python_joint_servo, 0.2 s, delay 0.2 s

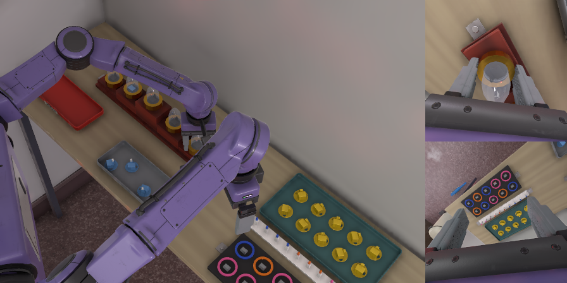R joints 152 22 41 67 10 -126 70, 519 -212 416, 0 0 -100, 0 100 0, 94. L joints 104 31 61 74 -46 -87 137, 599 198 53, 0 0 -100, -96 28 0, 55. Torso joints 735. Base. Camera 260 -685 1323, 24 55 -80, 94 -35 5
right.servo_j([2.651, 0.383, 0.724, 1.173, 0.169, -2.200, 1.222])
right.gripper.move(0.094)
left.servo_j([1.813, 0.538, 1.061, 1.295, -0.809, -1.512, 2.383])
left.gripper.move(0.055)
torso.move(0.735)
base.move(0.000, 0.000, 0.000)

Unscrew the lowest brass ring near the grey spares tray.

right.servo_j([2.648, 0.382, 0.724, 1.172, 0.168, -2.198, 1.221])
left.servo_j([1.832, 0.524, 1.027, 1.292, -0.796, -1.491, 2.519])
left.gripper.move(0.045)
